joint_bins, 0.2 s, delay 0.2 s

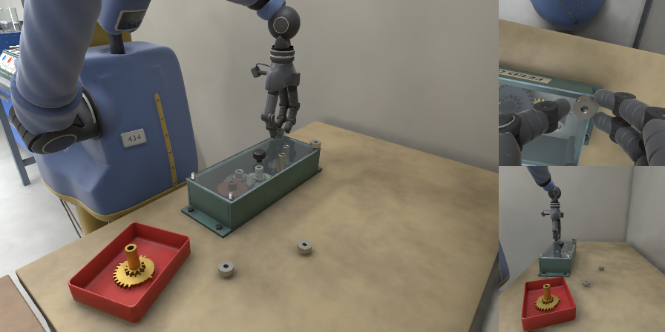R joints 137 3 -96 113 -67 41 107, 477 204 925, 0 -1 -100, -14 99 -1, 27, tips 0 -25 176, 15 24 178, -15 24 178. Torso joints 353. Base. Camera 1000 -501 1283, -58 65 -48, 74 67 0

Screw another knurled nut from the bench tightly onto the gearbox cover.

135 127 121 129 139 130 56 49 128 128 128 128 128 128 128 128 128 128 128 128 128
